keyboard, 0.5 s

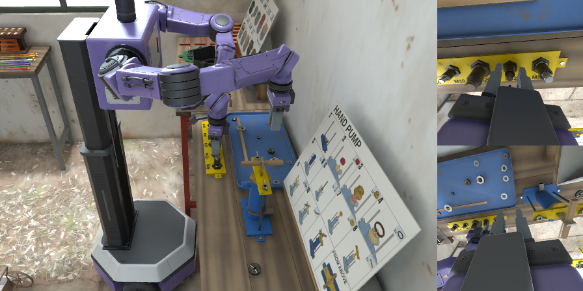R 188 659 955, 0 100 0, 9 0 -100, 24. L 11 889 1114, 0 100 0, -17 0 -99, 33. Base. Camera 931, 1 62 79, 100 -2 0

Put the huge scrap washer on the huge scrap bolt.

L> d39 r58 w64 z18
